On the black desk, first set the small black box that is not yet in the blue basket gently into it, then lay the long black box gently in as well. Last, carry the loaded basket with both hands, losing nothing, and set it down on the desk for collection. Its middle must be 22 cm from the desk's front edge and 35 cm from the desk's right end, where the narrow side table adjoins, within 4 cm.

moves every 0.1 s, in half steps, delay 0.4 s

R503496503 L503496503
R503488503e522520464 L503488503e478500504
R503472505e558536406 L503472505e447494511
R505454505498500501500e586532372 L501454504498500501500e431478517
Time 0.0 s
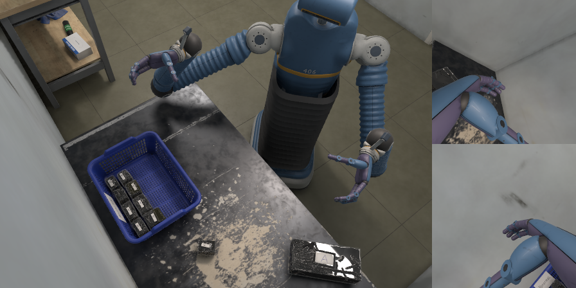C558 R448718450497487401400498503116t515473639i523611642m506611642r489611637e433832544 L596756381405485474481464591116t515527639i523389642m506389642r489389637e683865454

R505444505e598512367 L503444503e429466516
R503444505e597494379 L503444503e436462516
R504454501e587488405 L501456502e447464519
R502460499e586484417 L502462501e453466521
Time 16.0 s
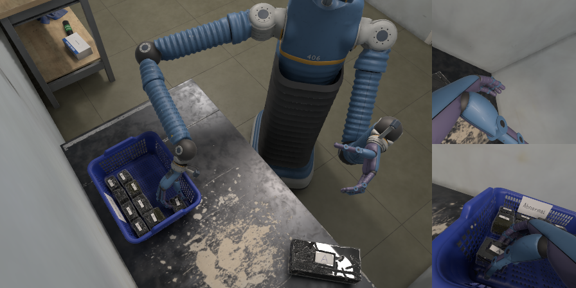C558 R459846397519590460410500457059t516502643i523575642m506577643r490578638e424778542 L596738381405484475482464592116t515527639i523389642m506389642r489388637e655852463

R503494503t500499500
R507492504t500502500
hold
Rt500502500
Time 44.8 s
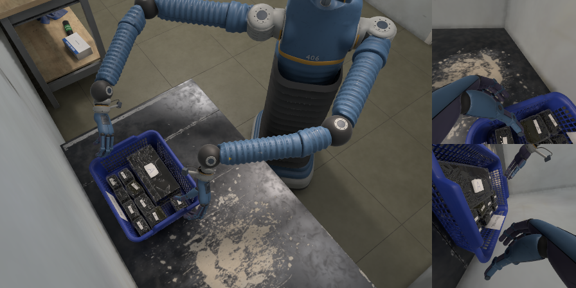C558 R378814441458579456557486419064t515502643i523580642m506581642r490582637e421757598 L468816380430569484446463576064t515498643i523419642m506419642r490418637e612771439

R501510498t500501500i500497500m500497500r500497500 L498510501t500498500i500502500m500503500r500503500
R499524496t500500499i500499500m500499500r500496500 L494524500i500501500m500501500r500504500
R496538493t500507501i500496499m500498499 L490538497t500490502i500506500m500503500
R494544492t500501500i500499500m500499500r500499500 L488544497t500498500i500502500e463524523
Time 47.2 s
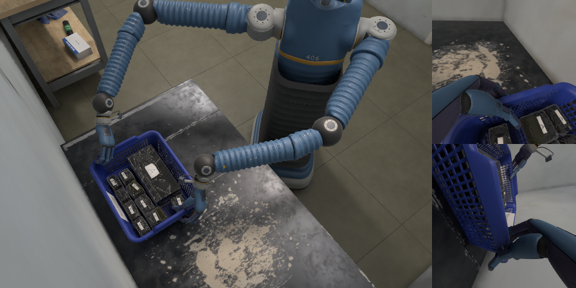C558 R376830438458579456557486419027t515517645i523559643m506559642r490559637e420760593 L463831379430569484446463576030t515487644i523444642m506440642r490442638e606779443

Rt501526500i498486495m500494497r500496498 Lt500496501i499503499m500501500r500501499
Rt501527499i498485494m500492496r500495498 L501494502t501485501i498508496m500502498r500503499
Rt501525498i497483493m500491496 Lt501475501i498514494m500505497r500503499
Rr500494498 Lt501475500i497516493m500508496r500503499
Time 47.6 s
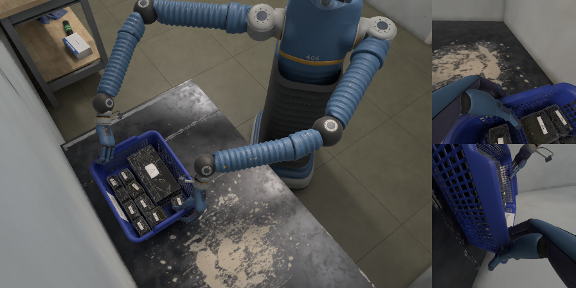C558 R376830438458579456558486419024t515519645i523558642m506558642r490558638e420760593 L464831378430569484446463575027t515487644i523447643m506444642r490441638e606779443

Lt501478499i497519492m500511496r500504498
Rt502523498
hold
L503494503
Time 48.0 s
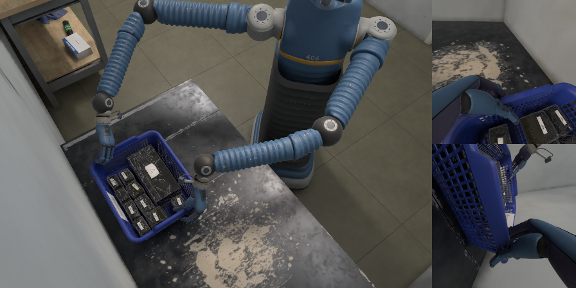C558 R376830439458579455558485420019t514524646i523557642m506557642r489558638e420760593 L463831379430569483446463575015t514475646i523447642m506444642r490442637e606779443

hold
hold
hold
L503492503
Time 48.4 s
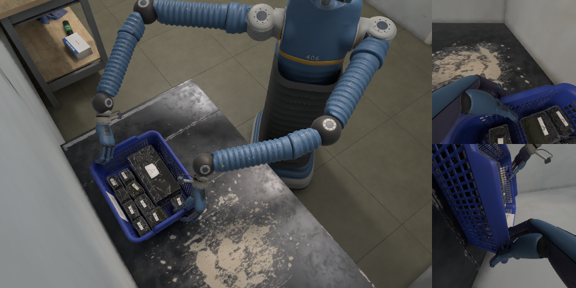C558 R376830439458579455558485420019t515524646i522557642m506557642r489558638e420760593 L463832378431570482444465575013t515474646i525448642m506445642r490443637e605778443

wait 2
R503482503 L505478503
R503468503 L505464503
R502452501 L503450505t502482498r500503499
R501448502 L507440506
R501452502 L507446506
R502462501 L505458503
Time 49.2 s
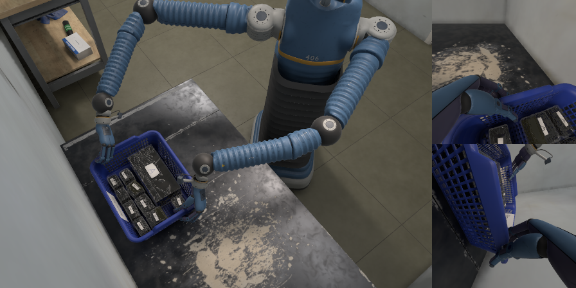C558 R376828438458579455558485420019t515524646i523557642m506557642r489557637e420760594 L463829378431570482444465575012t515474646i525448643m506445642r490443637e606777443

R502478501 L503476503e488496505
Le488502505
hold
R501492502
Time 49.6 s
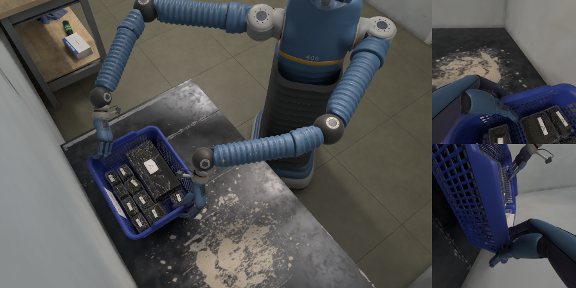C558 R377820439458579455558485420019t515524646i523557642m506557642r489557637e420758595 L464820379431570482444465575013t515475646i525448643m506445642r489443637e606773442

R505490503i498484494m499492497 L509490505
R522490504 L525488507
R544492506 L545488508e539512479
R568492510 L572490511e565510466
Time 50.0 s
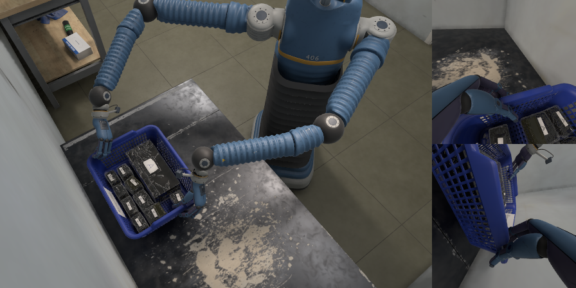C558 R376819438458579455558485420019t515524646i523557642m506557642r489557637e420758595 L463820378431570482444465575013t515475646i525448643m506445642r489442637e606773442

R586492513 L588490513504506507500e583510460
R594494513 L596490513e591512462
R596494513 L597490516e592512467
R593496515 L595492515e586514471
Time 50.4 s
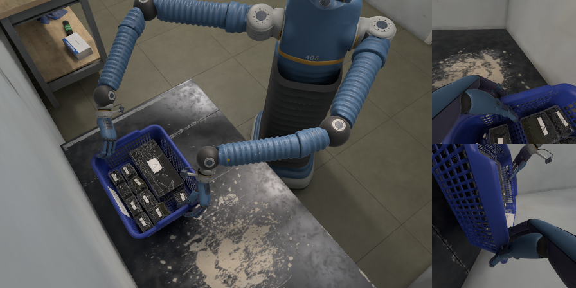C558 R385819439458579455558485420019t515524646i523557643m506557642r489557637e421757598 L472820379431570482444465575013t515475646i525448643m506445642r489442637e616773437

R593496515 L594490513e589512476
R594492513 L596488513e590510481
R594492513 L597490516505506505500t502482498r500503500e589512484
R594494513 L597490516e588512488
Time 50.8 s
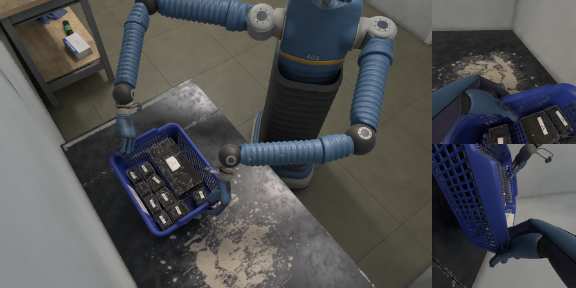C558 R405819442458579455558485420019t515524646i523557643m506557642r489557637e422754603 L492820382431570482445464575014t515475646i525448643m506445642r489442637e638774429

R596496513 L596490513e587510492
R596494513 L596490513506506508500e586510496
R594494513 L596490513r501504499e589508499
R594496513 L596490513
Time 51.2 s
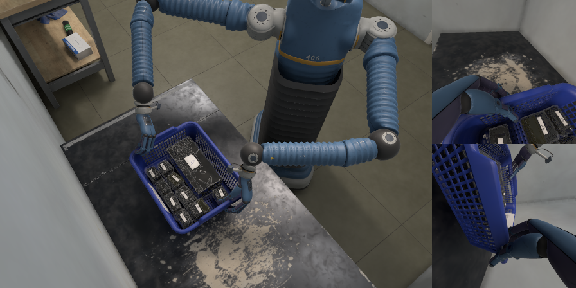C558 R424818444458579455558485420019t515524646i523557643m506557642r489557637e423753605 L512819384431570482445464575015t515476646i525448643m506445642r489442638e658774425

R594498513 L595492515
R586498511 L588496513e574506509
R575506512 L575502512
R547524509t500523498 L549518509
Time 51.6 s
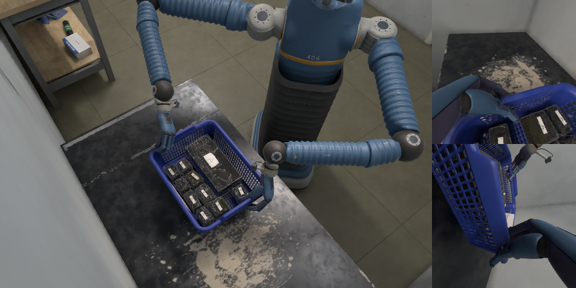C558 R444818446458579455558485420019t515524646i523557643m506557642r489557637e422754604 L532819386430569483446463575016t515477646i525447643m507444642r490442638e679775425

R522540504 L525536507
R506540502 L508536502e497526503
R501532502 L503526503
R501522502 L503514503504506507500
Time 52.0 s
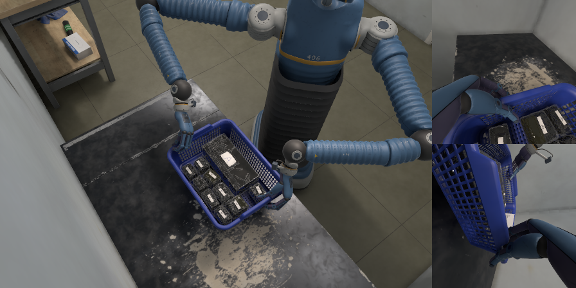C558 R460821448458579455558485420018t515524646i523557643m506557642r489557637e421756601 L547822388430569484446463576016t515477646i525447643m507444642r490442638e693776427

R503512503 L505510503t503481499i494519491
R504504501
hold
hold
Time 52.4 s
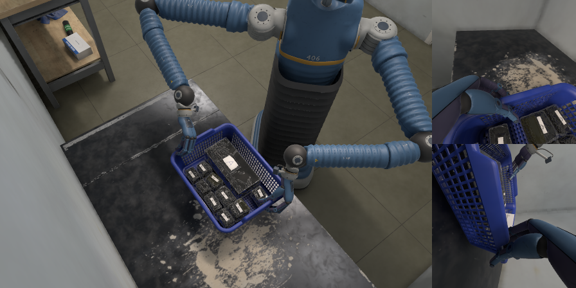C558 R460829448458579455558485420018t514524646i523557643m506557642r489557637e421757599 L547830388430569484446463576016t515477646i525447643m507444643r490442638e694780428

R501498502
Rt501517499i498488496m500494498r501497499 L501498502500498500500t502486499i498515494m499508496r500503499
Rt500506500i499496499m500498499r500499500 Lt501495500i499505498m500503499r500501500
Rt500499500i500501500m500501500r500501500 Lt500501500i500499500m500499500r500499500
Lt500502500
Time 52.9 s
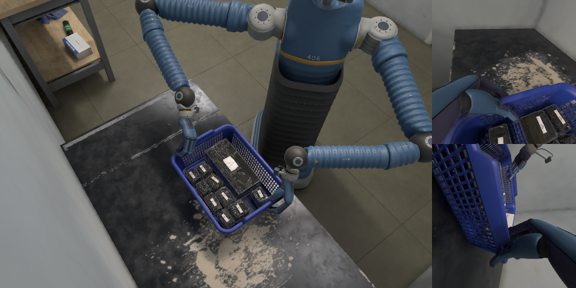C558 R460830448458579455558485420018t514524646i523557643m505557642r489557637e421757598 L548831388429569484447463576016t515476646i522447643m506444643r490442638e694781428

Rt500499500m500501500r500501500 Li500499500m500499500r500499500
Ri500500499r500501500 Lt501501500r500499500
Rt500498500i500503499m500503499r500504500 Lt501503500i499498499m500497499r500497500
Rt500492499i500509499m500509499r500509500 Lt501509500i499492499m500492499r500491499
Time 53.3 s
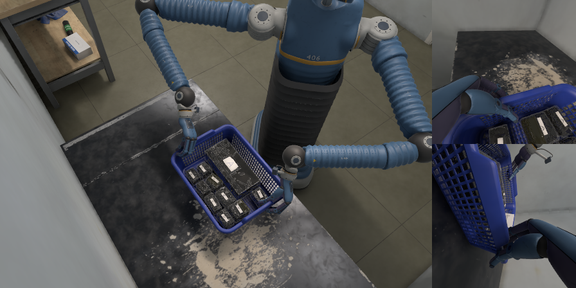C558 R460830448458579455558485420022t514522646i523559643m506558643r489558637e421757598 L547831388430569482445464575018t515477646i523445644m506443643r490441638e694781428

Rt500486498i500514499m500513499r500513500 Lt500516498i500484498m500487499r500489499
Rt501487498i500512500m500512500r500512500 Lt500515498i501484499m500488500r500490499
Rt501493499 Lt500508498i501491500
Rt500499500i500502501 Lt500501499
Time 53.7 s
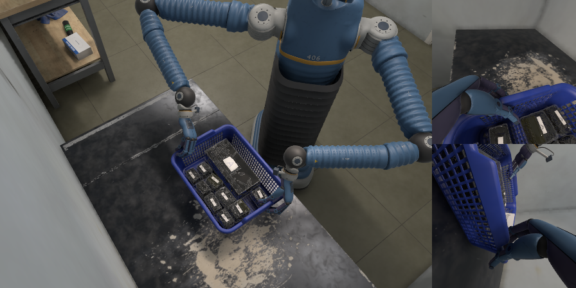C558 R460830448458579456557486419026t514520646i523561642m506561642r489561637e421758598 L547831388430569483446463575023t515480646i522443643m506440642r490438638e694782428

Rt500501500 Lt500498500
Rt500502500 Lt500497500r499500500
R502492501t500498499i500503499m500503500r500504500 L503494503t500502500i500497500m500497500r499496500
R502480501t500494499i500506500m500507500r500507500 L505480503t500506499i500493500m500493500r500493500
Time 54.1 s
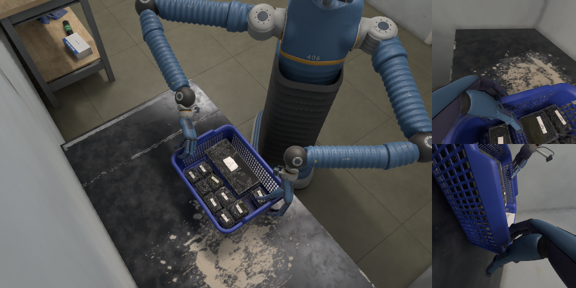C558 R460830448457579456557486419053t515506644i523575642m506574642r489574637e421758598 L548831388429569484446463575053t515495644i523427642m506427642r490427637e694782428

R501462502t500493499i500507500m500507500r500507500 L508462502t500507499i500492500m500492500r500492500e499482498
R501444502 L510444503e503470497
R501434502e501498511 L513432506t499500500i500499500m500499500r500498500e503468497
R501430502e503500513 L515428504t500502500i500497500m500497500r500497500e507468498
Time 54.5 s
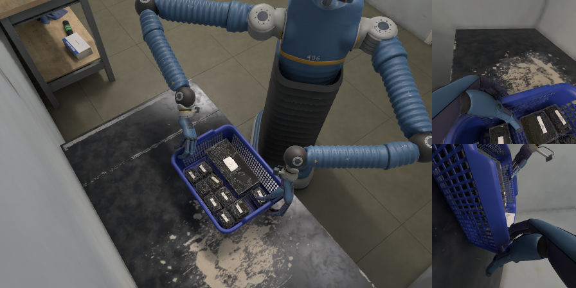C558 R460829448458579456557486419057t515506644i523578642m506578642r489578637e421757598 L548830388430569484446463575057t515496643i523424643m506423642r489423637e694781428

R498428506t500498500i500502500m500502500r500502500 L521430499t500506499i500494500m500494500r500493500e511468499
R492422514t500495499i500505500m500505500r500506500 L532426490t500509498i500490500m500491500r500490500e520464501
R488418522t500492498i500508500m500508500r500509500 L543424487t500510501i500490500m500490500r500490500e532462504
R485418527t500490501i500510500m500510500r500510500 L548424484t500509502e538462506
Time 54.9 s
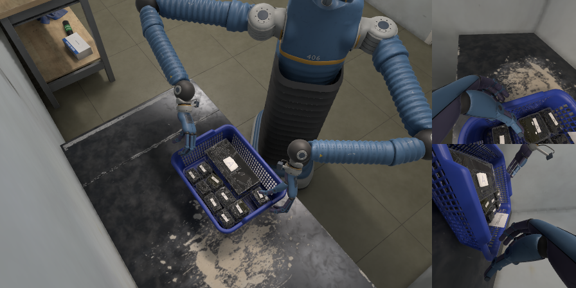C558 R460816448457579456557486419067t515500643i523582642m506582642r489582637e421756601 L550817389430569483446463575066t515499643i523419642m506418642r489418637e697774427

R485426527t500492502 L546432483e531468506
R488444522 L535448486t500502500
R492460514t500498500 L523464492
R496480507 L511482497
